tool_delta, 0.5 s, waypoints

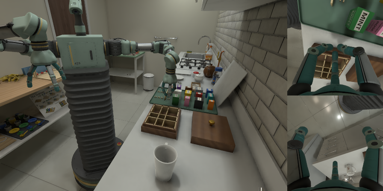R -422 250 624, -1 100 0, 96 1 27, 142, tips 0 -82 146, 71 41 146, -71 41 146. L 171 426 885, 0 100 1, 89 0 45, 13, tips 0 15 146, 13 -8 147, -12 -7 146. Base. Camera 533, 1 44 90, 100 -1 0

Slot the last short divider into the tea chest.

R500500500500500500499t500500500i500500500m500500500 L607558503501500574501t500500500i500500500m500500500 B500500500
